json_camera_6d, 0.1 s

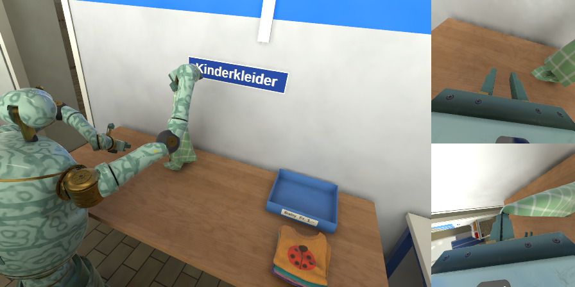R -198 -264 1179, -43 8 90, 51 85 16, 2. L -482 11 1315, 22 8 97, 94 25 -24, 30. Base. Camera 1665, 6 -86 -51
{"right": {"position": [-0.198, -0.264, 1.179], "rotation": [0.751, -0.525, 0.400, 0.505, 0.847, 0.164], "gripper": 0.002}, "left": {"position": [-0.482, 0.011, 1.315], "rotation": [0.260, -0.965, 0.024, 0.940, 0.248, -0.235], "gripper": 0.030}, "base": [0.000, 0.000, 0.000]}

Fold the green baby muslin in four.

{"right": {"position": [-0.198, -0.264, 1.179], "rotation": [0.751, -0.525, 0.400, 0.504, 0.848, 0.164], "gripper": 0.002}, "left": {"position": [-0.479, 0.025, 1.316], "rotation": [0.205, -0.978, 0.046, 0.959, 0.191, -0.211], "gripper": 0.030}, "base": [0.000, 0.000, 0.000]}
